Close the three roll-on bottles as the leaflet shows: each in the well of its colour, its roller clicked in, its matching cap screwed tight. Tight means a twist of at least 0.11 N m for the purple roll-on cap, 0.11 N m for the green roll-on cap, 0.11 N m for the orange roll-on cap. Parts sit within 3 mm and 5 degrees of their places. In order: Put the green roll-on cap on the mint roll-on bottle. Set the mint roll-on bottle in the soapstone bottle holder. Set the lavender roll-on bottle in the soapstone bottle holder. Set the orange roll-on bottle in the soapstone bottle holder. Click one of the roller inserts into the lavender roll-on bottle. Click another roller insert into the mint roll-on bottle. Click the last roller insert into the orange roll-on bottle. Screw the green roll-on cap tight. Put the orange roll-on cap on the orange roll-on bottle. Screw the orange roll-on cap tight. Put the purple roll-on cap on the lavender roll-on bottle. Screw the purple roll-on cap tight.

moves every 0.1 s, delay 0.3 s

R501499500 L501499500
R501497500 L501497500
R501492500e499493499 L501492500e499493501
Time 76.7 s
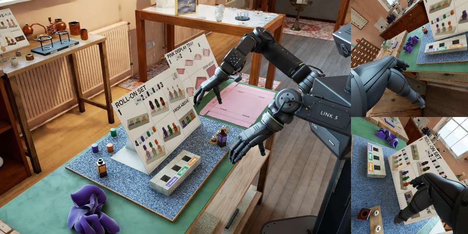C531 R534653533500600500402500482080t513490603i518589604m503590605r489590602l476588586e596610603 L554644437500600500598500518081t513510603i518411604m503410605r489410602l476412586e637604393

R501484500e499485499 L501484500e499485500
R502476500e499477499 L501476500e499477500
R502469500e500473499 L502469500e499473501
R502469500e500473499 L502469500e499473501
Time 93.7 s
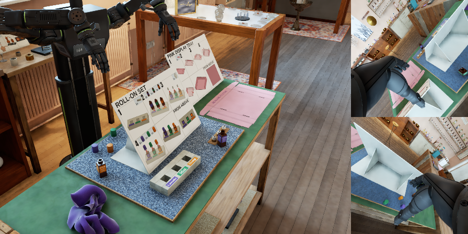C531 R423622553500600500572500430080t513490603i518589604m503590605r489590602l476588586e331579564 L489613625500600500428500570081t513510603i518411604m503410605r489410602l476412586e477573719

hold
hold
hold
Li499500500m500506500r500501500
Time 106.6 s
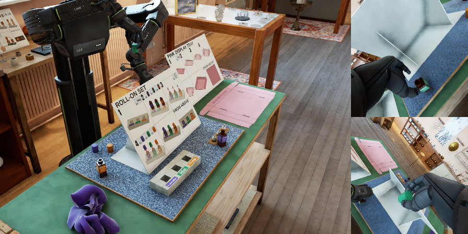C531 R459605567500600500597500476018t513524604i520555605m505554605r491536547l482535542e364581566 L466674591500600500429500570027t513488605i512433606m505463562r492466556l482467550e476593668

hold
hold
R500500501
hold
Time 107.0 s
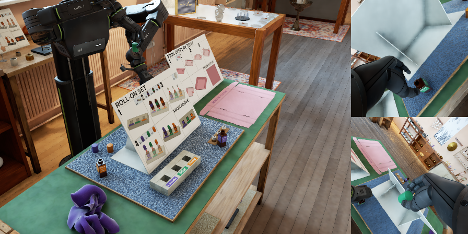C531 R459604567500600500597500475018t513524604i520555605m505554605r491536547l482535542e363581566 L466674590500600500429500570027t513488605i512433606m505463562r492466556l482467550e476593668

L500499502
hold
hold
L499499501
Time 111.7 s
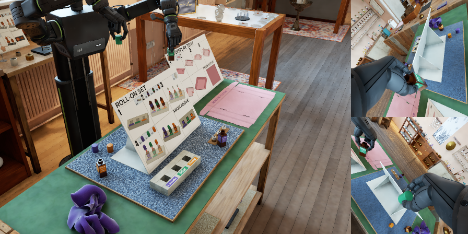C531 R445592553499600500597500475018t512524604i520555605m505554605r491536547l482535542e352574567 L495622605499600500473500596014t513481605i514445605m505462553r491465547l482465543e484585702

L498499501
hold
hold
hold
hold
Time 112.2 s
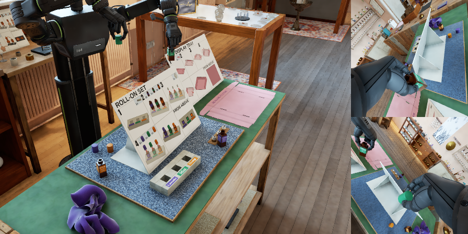C531 R445592553499600500597500475018t512524604i520555605m505554605r491536547l482535542e352574567 L495622605500600500473500596014t513481605i513446605m505462553r491464547l482465543e484585702

B499503499
B497509497
B495516494
B493523491
B492530489
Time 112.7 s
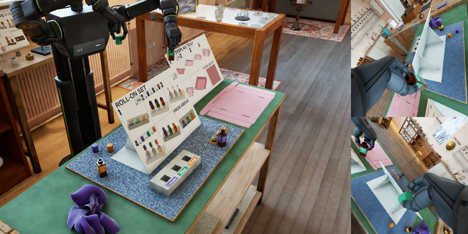C531 R445592553500600500597500475018t512524604i520555605m505554605r491536547l482535542e352574567 L495622605500600500473500596014t513481605i513445605m505462553r491464547l482465543e484585703

Ri498491497m501495498 B490536487
B488541485
B486546483
B485551482
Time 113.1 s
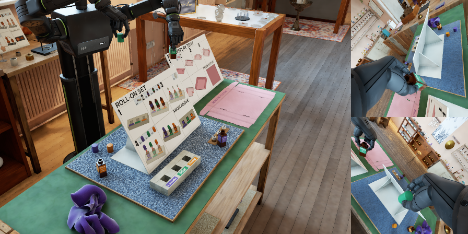C531 R446592561500600500596500472018t512524604i520555605m505554605r491536547l482535542e354574576 L498622611500600500476500597014t513481605i513446605m505462553r491464547l482465543e489585708

B484556480
B484560478
B483563477
B481566476
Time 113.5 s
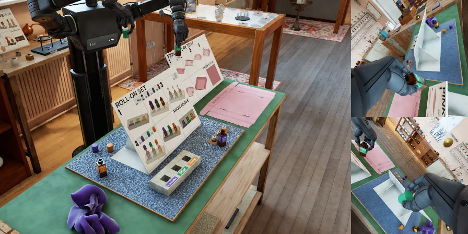C531 R450592575500600500594500467018t512523604i519555605m506554605r491536547l482535542e358574594 L504622623500600500481500598014t513481605i513446605m505462553r491464547l482465543e500585720

B481568475
B481570475
B480570475
B480570474
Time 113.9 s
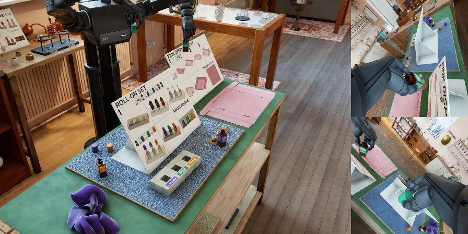C531 R457592594499600500592500461018t512523604i519555605m506554605r491536547l482535542e366574618 L514622638500600500488500599014t513481605i513446605m505462553r491464547l482465543e515585734

B481570474
B481569475
Rt502514496i499492498 B481566476
B482563477
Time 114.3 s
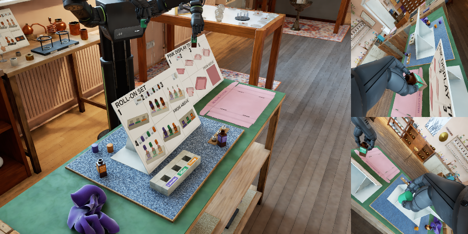C531 R465592615499600500589500454018t512523604i519555605m506554605r491536547l482535542e376574645 L526622654500600500496500600014t513481605i513446605m505462553r491464547l482465543e534585749

B483560478
B484557480
B485553481
B487548483
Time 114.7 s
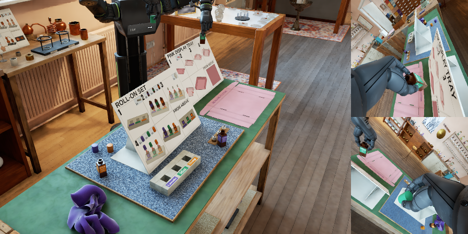C531 R475592633499600500585500448018t513523604i519555605m506554605r491536547l482535542e388574670 L538622668500600500503500600014t513481605i513446605m505462553r491464547l482465543e553585762

B488542484
B489536487
B491530489
B493524491
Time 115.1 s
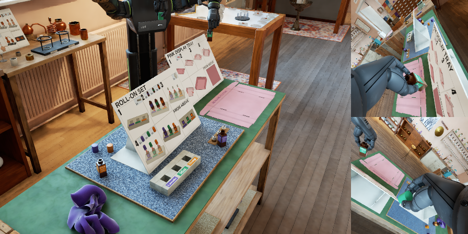C531 R483592647499600500582500443018t513523604i519555605m506554605r491536547l482535542e399574689 L548622678499600500508500600014t513481605i513446605m505462553r491464547l482465543e569585772

B495517493
B497510496
B499505498
B499508495
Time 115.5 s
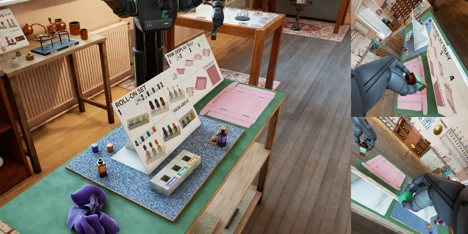C531 R487592654499600500580500441018t513523604i519555605m506554605r491536547l482535542e406574700 L553622683499600500511500599014t513481605i513446605m505462553r491464547l482465543e578585777

Li502514496 B499518487
B498531477
B497542468
B497551462
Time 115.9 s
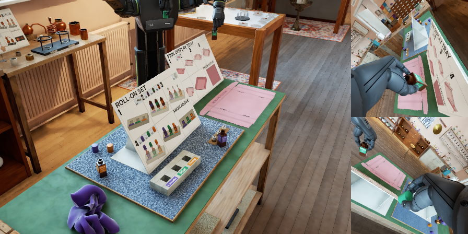C531 R487592655500600500580500439018t513523604i519555605m506554605r491536547l482535542e408574703 L554622683500600500513500599014t513481605i513445605m505462553r491464547l482465543e581585778

L503499503500500500500 B497557458
B497560456
B497559455
B498557457
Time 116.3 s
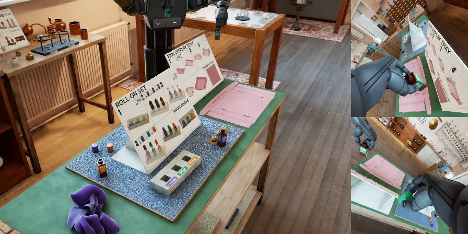C531 R490592662499600500573500432018t513523604i519555605m506554605r491536547l482535542e414574715 L559622684500600500522500598014t513480605i512445606m505462553r491464547l482465543e594585775

B498552461
B498544468
B498533475
L496499501 B498521484
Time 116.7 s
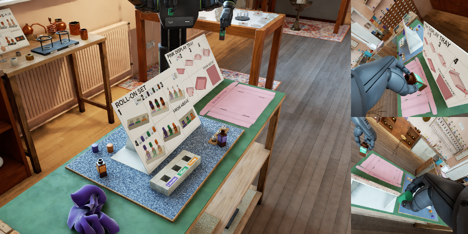C531 R494592669499600500564500423018t513523604i519555605m506554605r491536547l482535542e426574733 L565622682500600500535500594014t513480605i512445606m505462553r491464547l482465543e611585768

B499509493
Lt500484495 B500504498
B500506497
B500511493
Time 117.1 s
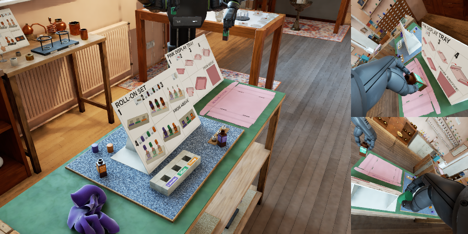C531 R497592673499600500559501419018t513523604i519555605m506554605r491536547l482535542e433574742 L569622681500600500541500591014t513480605i512445606m505462553r491464547l482465543e621585763

B501516490
B502521487
B502525485
B502530482
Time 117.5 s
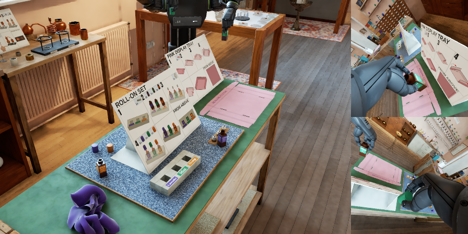C531 R496592673500600500558500418018t513523604i519555605m506554605r491536547l482535542e435574743 L568622680500600500542500591014t512480604i512444606m505462553r491464547l482465543e623585762

B502534479
B502538476
L502499502 B502542474
B503546472
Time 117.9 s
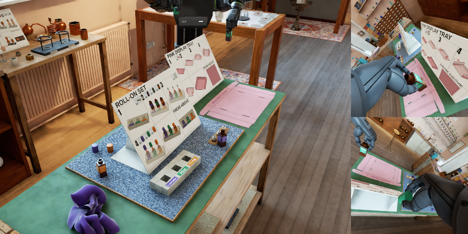C531 R501592675499600500554500416018t513523604i519555605m506554605r491536547l482535542e442574747 L573622678500600500546500589014t512480604i512444606m505462553r491464547l482465543e631585758

B504550470
B504553468
B504556466
B505559464
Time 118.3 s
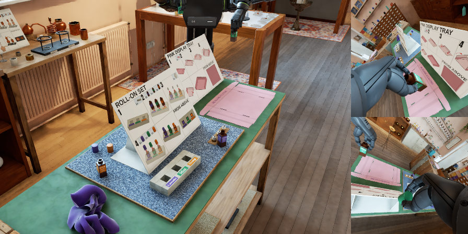C531 R508592677499600500547500412018t513523604i519555605m506554605r491536547l482535542e454574754 L580622675500600500553500585014t512480604i512444606m505462553r491464547l482465543e643585750

B505562463
B505564461
B505566460
B506567459
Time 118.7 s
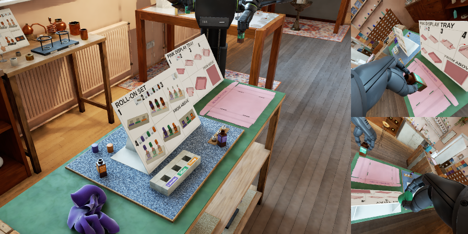C531 R517592679499600500537500407018t513523604i519555605m506554605r491536547l482535542e471574760 L589622669500600500562500579014t512480604i512444606m505462553r491464547l482465543e659585738

Lt502485496 B506569458
B506570457
B506571457
B506571457
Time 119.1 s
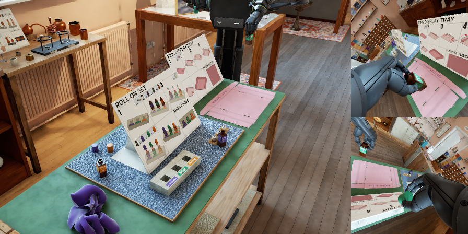C531 R528592680499600500526500403018t513523604i519555605m506554605r491536547l482535542e492574766 L598622662500600500571500571014t512480604i512444606m505462553r491464547l482465543e675585722

B506571456
B506571456
B506571457
B506570458
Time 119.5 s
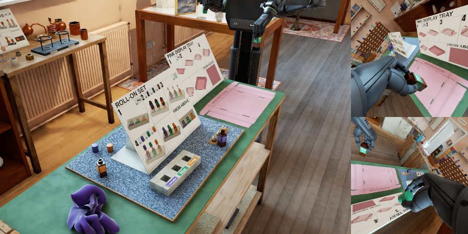C531 R540592679499600500513500401018t513523604i519555605m506554605r491536547l482535542e515574769 L607622652500600500579500561014t513480604i512444606m505462553r491464547l482465543e691585702

B505569458
B505567459
B505565460
B505563462
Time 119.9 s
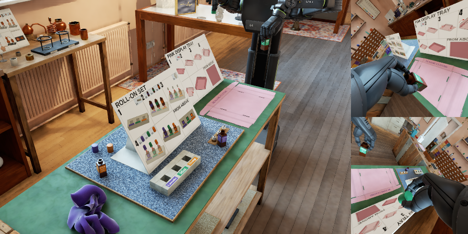C531 R551592677499600500501500400018t513523604i519555605m506554605r491536547l482535542e538574770 L615622642500600500586500551014t513480604i512444606m505462553r491464547l482465543e704585680

B505561463
B505559464
B504556466
B504552468
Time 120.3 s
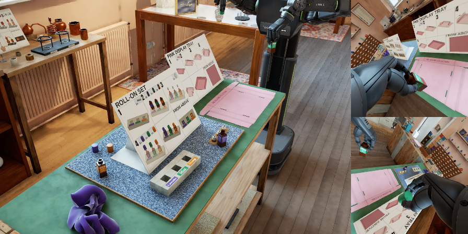C531 R562592674499600500489500401018t513523604i519555605m506554605r491536547l482535542e559574768 L620622632500600500592500540014t513480604i512444606m505462553r491464547l482465543e714585659

B504548471
B503545473
B502541475
B502537477
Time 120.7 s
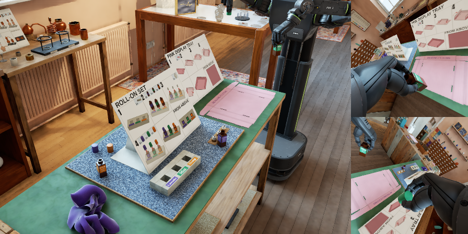C531 R570592670499600501479500402018t513523604i519555605m506554605r491536547l482535542e577574764 L624622622500600500595500531014t513480604i512444606m505462553r491464547l482465543e720585640

B502533480
B502529482
B502525485
B501520488
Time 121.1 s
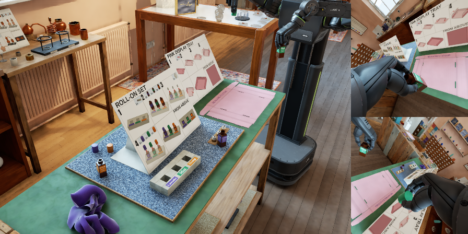C531 R576592667499600501472500404018t513523604i519555605m506554605r491536547l482535542e590574760 L626622615500600500597500524014t513480604i512444606m505462553r491464547l482465543e723585626

B501515491
B501510494
B500506497
B500504497
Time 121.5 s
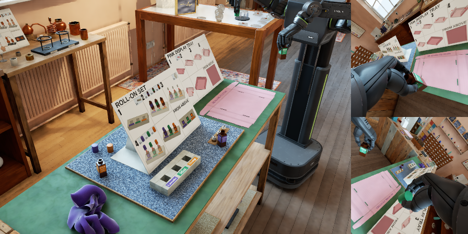C531 R579592665500600501468501405018t513523604i519555605m506554605r491536547l482535542e598574757 L627622611500600500598500520014t513480604i512444606m505462553r491464547l482465543e725585616

B500507492
B501515485
B501525477
B501534469
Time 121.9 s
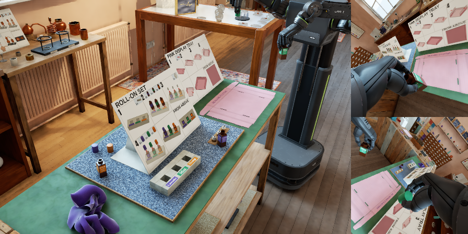C531 R579592665500600501467500406018t513523604i519555605m506554605r491536547l482535542e601574756 L627622610500600500598500519014t513480604i512444606m505462553r491464547l482465543e725585614

B502541462
B503547455
B503553450
B504558445
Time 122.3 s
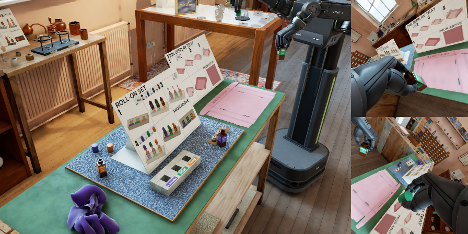C531 R581592666500600500460500408018t513523604i519555605m506554605r491536547l482535542e608574755 L625622609500600500599500511014t513480604i512444606m505462553r491464547l482465543e723585606

B504562442
B505565439
B505566437
B505566437
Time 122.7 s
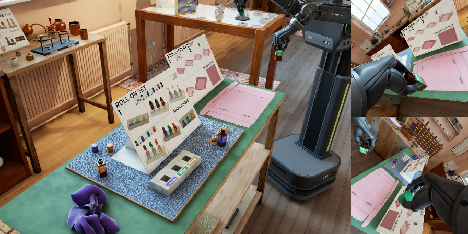C531 R586592669500600500446500416018t513523604i519555605m506554605r491536547l482535542e625574753 L620622605500600500600500496014t513480604i512444606m505462553r491464547l482465543e717585588

B505565438
B505564440
B504561443
B503556447
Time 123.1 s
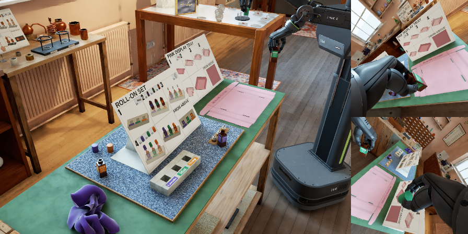C531 R592592670500600501432500427018t513523604i519555605m506554605r491536547l482535542e645574746 L614622601500600500597500478014t513480604i512444606m505462553r491464547l482465543e706585567

B503550452
B503544458
B502538465
B501530472
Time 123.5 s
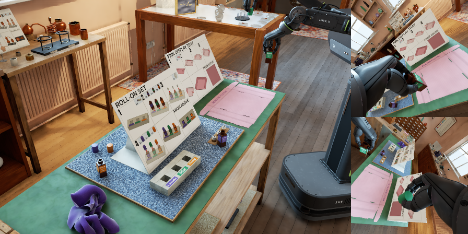C531 R597592670500600501421500439018t513523604i519555605m506554605r491536547l482535542e663574736 L607622599500600500592500462014t513480604i512444606m505462553r491464547l482465543e692585550

B501521480
B500513488
hold
B501503498
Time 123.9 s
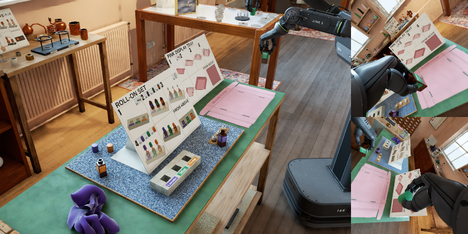C531 R600592670500600501415501447018t513523604i519555605m506554605r491536547l482535542e673574729 L603622598500600500588500453014t513480604i512444606m505462553r491464547l482465543e682585540

B502506497
B503512495
B504517494
B506521492
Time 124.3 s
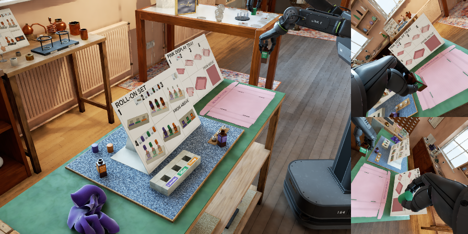C531 R601592671500600500414500449018t513523604i519555605m506554605r491536547l482535542e675574727 L603622598500600500587500452014t513480604i512444606m505462553r491464547l482465543e680585538

B507526490
B508530488
B509534486
B510538484
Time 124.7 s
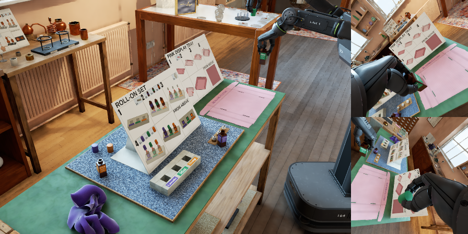C531 R599592666500600501413500450018t513523604i519555605m506554605r491536547l482535542e675574721 L600622593500600500586500450014t513480604i512444606m505462553r491464547l482465543e676585533

B511542483
B512546482
B513549481
B514552479
